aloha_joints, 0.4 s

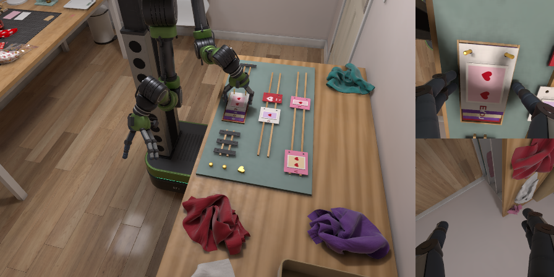R joints 78 5 135 -35 -111 -65, 119 -687 160, 16 -74 -65, 90 -16 41, 126, tips 0 -75 146, 12 74 147, -12 74 147. L joints -60 19 101 -33 -96 -132, 387 -194 42, -1 0 -100, 100 -1 -1, 98, tips 0 58 145, 12 -57 147, -12 -57 147. Torso joints 584. Base. Camera 546 -1275 985, -19 64 -74, 97 24 -4
[-1.046, 0.339, 1.765, -0.577, -1.681, -2.297, 0.78, 0.000, 0.058, 0.145, 0.012, -0.057, 0.147, -0.012, -0.057, 0.147, 1.363, 0.088, 2.364, -0.616, -1.938, -1.131, 1.00, 0.000, -0.075, 0.146, 0.012, 0.074, 0.147, -0.012, 0.074, 0.147, 0.584, 0.000, 0.000, 0.000]

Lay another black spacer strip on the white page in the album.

[-1.004, 0.341, 1.956, -0.576, -1.824, -2.433, 0.80, 0.000, 0.060, 0.145, 0.012, -0.059, 0.147, -0.012, -0.058, 0.147, 1.363, 0.088, 2.365, -0.616, -1.939, -1.132, 1.00, 0.000, -0.075, 0.146, 0.012, 0.074, 0.147, -0.012, 0.074, 0.147, 0.584, 0.000, 0.000, 0.000]
